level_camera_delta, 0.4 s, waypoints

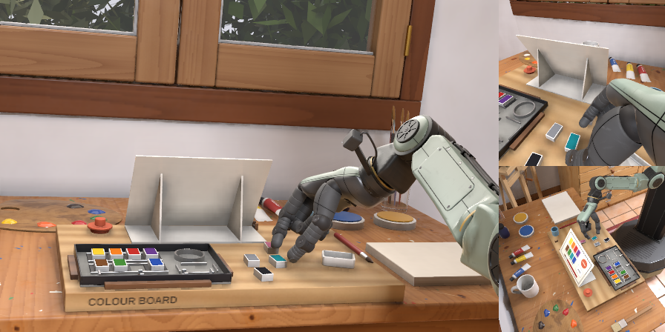R 90 336 1089, -50 84 -20, -37 0 93, 26, tips 19 25 149, 20 87 150, 8 53 89, -14 48 79. Base. Camera 397, 2 20 98, 100 -9 0

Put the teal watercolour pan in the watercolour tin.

R492515496500499500486t500509500i501492500m500500499r500500500 B500499500
